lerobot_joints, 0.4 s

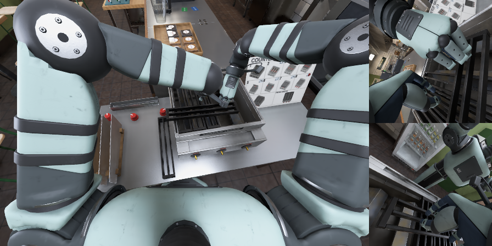R joints 134 13 24 83 29 -83 -174, 460 -171 970, 6 6 -100, -94 35 -3, 4, tips 13 27 105, 13 51 105, 5 36 63, -8 34 56. L joints 136 -9 61 98 54 1 -6, 491 -76 973, 10 15 -98, -94 35 -4, 4, tips 12 -27 104, 13 -51 106, 6 -36 63, -8 -34 56. Torso joints 672. Base. Head 0 60. Camera 121 -1 1388, 49 0 -87, 0 -100 0
{"right_j1.pos": 134.3, "right_j2.pos": 12.7, "right_j3.pos": 23.7, "right_j4.pos": 83.0, "right_j5.pos": 28.6, "right_j6.pos": -83.5, "right_j7.pos": -173.6, "right_grip.pos": 5, "right_thumb_x.pos": 12.8, "right_thumb_y.pos": 27.2, "right_thumb_z.pos": 104.8, "right_index_x.pos": 13.0, "right_index_y.pos": 50.9, "right_index_z.pos": 105.4, "right_middle_x.pos": 5.0, "right_middle_y.pos": 36.4, "right_middle_z.pos": 62.8, "right_ring_x.pos": -8.1, "right_ring_y.pos": 33.6, "right_ring_z.pos": 55.7, "left_j1.pos": 135.7, "left_j2.pos": -8.7, "left_j3.pos": 60.7, "left_j4.pos": 98.3, "left_j5.pos": 54.5, "left_j6.pos": 0.6, "left_j7.pos": -5.6, "left_grip.pos": 5, "left_thumb_x.pos": 12.5, "left_thumb_y.pos": -26.9, "left_thumb_z.pos": 104.4, "left_index_x.pos": 13.1, "left_index_y.pos": -51.5, "left_index_z.pos": 105.6, "left_middle_x.pos": 5.5, "left_middle_y.pos": -36.3, "left_middle_z.pos": 62.7, "left_ring_x.pos": -8.2, "left_ring_y.pos": -33.8, "left_ring_z.pos": 55.5, "t1.pos": 672.2, "forward.pos": 0.0, "left.pos": 0.0, "turn_left.pos": 0.0, "pan.pos": 0.1, "tilt.pos": 60.2}

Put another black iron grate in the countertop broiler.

{"right_j1.pos": 135.0, "right_j2.pos": 4.2, "right_j3.pos": 13.2, "right_j4.pos": 81.4, "right_j5.pos": 6.7, "right_j6.pos": -89.3, "right_j7.pos": -174.0, "right_grip.pos": 5, "right_thumb_x.pos": 13.0, "right_thumb_y.pos": 26.5, "right_thumb_z.pos": 105.0, "right_index_x.pos": 13.0, "right_index_y.pos": 51.5, "right_index_z.pos": 105.7, "right_middle_x.pos": 5.0, "right_middle_y.pos": 36.7, "right_middle_z.pos": 62.2, "right_ring_x.pos": -8.1, "right_ring_y.pos": 33.6, "right_ring_z.pos": 55.8, "left_j1.pos": 137.9, "left_j2.pos": -13.2, "left_j3.pos": 63.3, "left_j4.pos": 98.9, "left_j5.pos": 66.0, "left_j6.pos": -7.0, "left_j7.pos": 11.1, "left_grip.pos": 7, "left_thumb_x.pos": 12.5, "left_thumb_y.pos": -27.3, "left_thumb_z.pos": 104.5, "left_index_x.pos": 13.2, "left_index_y.pos": -52.4, "left_index_z.pos": 105.4, "left_middle_x.pos": 5.5, "left_middle_y.pos": -36.3, "left_middle_z.pos": 62.7, "left_ring_x.pos": -8.2, "left_ring_y.pos": -33.9, "left_ring_z.pos": 55.1, "t1.pos": 672.2, "forward.pos": 0.1, "left.pos": 0.0, "turn_left.pos": 0.0, "pan.pos": 0.1, "tilt.pos": 60.2}
